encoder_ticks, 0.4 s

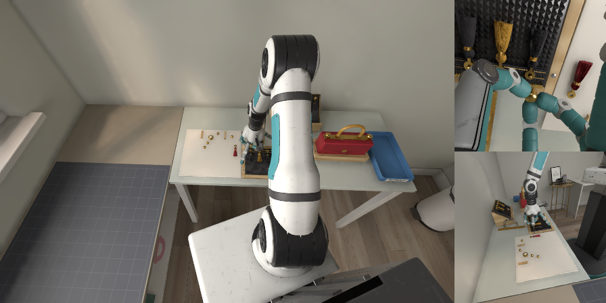R joints 18 49 105 1 26 -43, 540 -158 64, 0 1 -100, 91 40 0, 11, tips 0 -13 133, 104 -34 136, 8 12 132, -8 11 133, -106 -35 135. Torso joints 750. Camera 9 162 924, 52 -19 -83, -34 -94 0
2258,2601,3245,2056,2346,1558,11,0,-13,133,104,-34,136,8,12,132,-8,11,133,-106,-35,135,750

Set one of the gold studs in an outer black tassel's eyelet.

2259,2637,3231,2057,2323,1557,8,0,-11,131,104,-34,136,8,10,131,-7,10,131,-108,-36,134,750
